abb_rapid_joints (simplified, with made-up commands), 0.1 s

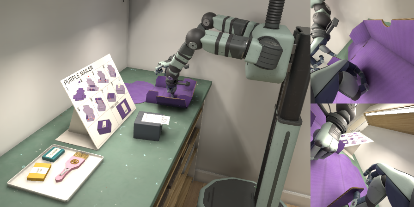R joints 101 18 -12 75 -67 9 -57, 586 -189 72, 31 36 -88, 56 67 48, 30, tips 11 10 91, 13 69 91, 5 37 63, -8 34 55. L joints 99 -5 31 77 -6 -10 -71, 482 -86 -1, 0 -1 -100, -18 98 -1, 0, tips 14 -34 89, 17 -41 90, 5 -38 53, -9 -36 47. Torso joints 742. Base. Camera 224 1548 699, 19 -89 -41, -97 -24 7
T_ROB_R: MoveAbsJ [101.2,18.3,-12.4,75.1,-66.9,9.2,-57.0], v10, fine, tool0;
T_ROB_R: g_MoveTo 30.3;
T_ROB_R: Set_thumb [10.9,9.8,90.6];
T_ROB_R: Set_index [12.8,68.9,91.5];
T_ROB_R: Set_middle [5.1,36.6,62.6];
T_ROB_R: Set_ring [-8.4,33.7,55.2];
T_ROB_L: MoveAbsJ [99.0,-5.2,31.1,77.5,-5.7,-10.2,-70.8], v10, fine, tool0;
T_ROB_L: g_MoveTo 0.0;
T_ROB_L: Set_thumb [14.0,-33.9,89.1];
T_ROB_L: Set_index [16.6,-41.2,89.9];
T_ROB_L: Set_middle [5.4,-37.7,53.2];
T_ROB_L: Set_ring [-8.7,-36.2,47.0];
Set_torso [741.8];
Set_base [0.0,0.0,0.0];

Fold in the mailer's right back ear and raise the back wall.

T_ROB_R: MoveAbsJ [98.0,15.9,-10.5,68.8,-66.9,5.4,-54.9], v300, fine, tool0;
T_ROB_R: g_MoveTo 29.6;
T_ROB_R: Set_thumb [10.9,9.5,90.0];
T_ROB_R: Set_index [12.8,68.8,91.4];
T_ROB_R: Set_middle [5.1,36.2,62.3];
T_ROB_R: Set_ring [-8.4,34.4,54.7];
T_ROB_L: MoveAbsJ [97.3,-6.0,30.6,75.9,-5.2,-10.4,-71.0], v80, fine, tool0;
T_ROB_L: Set_thumb [18.2,-54.2,75.7];
T_ROB_L: Set_index [20.4,-24.0,75.4];
T_ROB_L: Set_middle [5.4,-37.8,53.1];
T_ROB_L: Set_ring [-8.7,-36.3,47.6];
Set_torso [740.8];
Set_base [0.0,0.1,0.0];
